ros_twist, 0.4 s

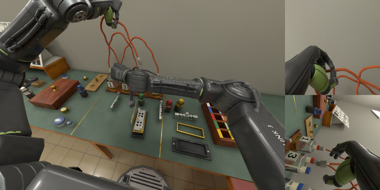R 510 218 224, 89 14 -44, -9 99 12, 53, tips 15 13 125, 24 81 125, 6 81 125, -10 40 66, -21 39 60. L 570 234 443, 71 -1 -71, -71 -1 -71, 0, tips 18 -34 107, 19 -52 109, 7 -45 63, -10 -43 56, -22 -41 51. Base. Head 13 45. Camera 102 20 507, 69 15 -71, 22 -98 0

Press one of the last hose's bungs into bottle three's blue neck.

right_twist: {linear: {x: 0.000, y: 0.000, z: 0.000}, angular: {x: 0.00, y: 0.00, z: 0.00}}
right_gripper: {position: 0.054}
right_thumb: {thumb_x: 0.000, thumb_y: 0.000, thumb_z: 0.000}
right_index: {index_x: 0.000, index_y: 0.000, index_z: 0.000}
right_middle: {middle_x: 0.000, middle_y: 0.000, middle_z: 0.000}
right_ring: {ring_x: 0.000, ring_y: 0.000, ring_z: 0.000}
right_little: {little_x: 0.000, little_y: 0.000, little_z: 0.000}
left_twist: {linear: {x: 0.000, y: 0.000, z: 0.000}, angular: {x: 0.00, y: 0.00, z: 0.00}}
left_gripper: {position: 0.000}
left_thumb: {thumb_x: 0.000, thumb_y: 0.000, thumb_z: 0.000}
left_index: {index_x: 0.000, index_y: 0.000, index_z: 0.000}
left_middle: {middle_x: 0.000, middle_y: 0.000, middle_z: 0.000}
left_ring: {ring_x: 0.000, ring_y: 0.000, ring_z: 0.000}
left_little: {little_x: 0.000, little_y: 0.000, little_z: 0.000}
cmd_vel: {linear: {x: 0.000, y: 0.000}, angular: {z: 0.000}}
head: {pan: 0.00, tilt: 0.00}
